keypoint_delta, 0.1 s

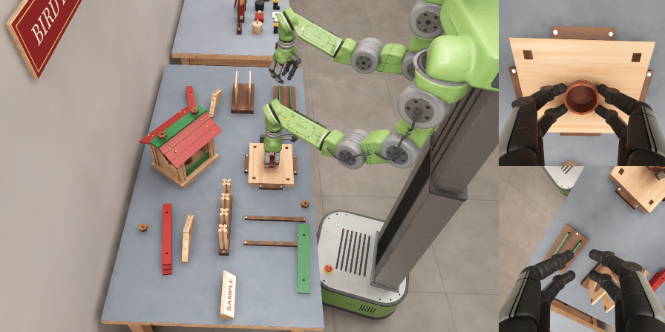R 150 1053 1308, 0 100 0, -81 0 -59, 22, tips 18 -19 147, 18 19 146, -18 19 146, -18 -19 147. L 101 1216 1005, 0 100 -1, -3 -1 -100, 45, tips 19 30 147, 18 -31 146, -18 -30 146, -18 29 147. Base. Camera 1254, 1 78 62, 100 -1 0

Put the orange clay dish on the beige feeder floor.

R500500500496500497504500503t500500500i500500501m500500501r500500500 L500500500500500488500500512t500505500i500493500m500493500r500508500 B500500500
